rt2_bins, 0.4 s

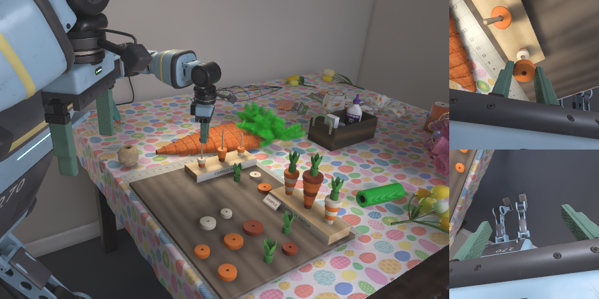R 377 -209 455, 0 0 -100, 0 -100 0, 110. L 430 467 157, 0 0 -100, 3 -100 0, 32. Base. Camera 610 -663 704, -9 88 -46, 99 12 5

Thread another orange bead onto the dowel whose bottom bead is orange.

0 128 128 128 128 128 128 0 124 128 118 128 128 128 201 128 128 128
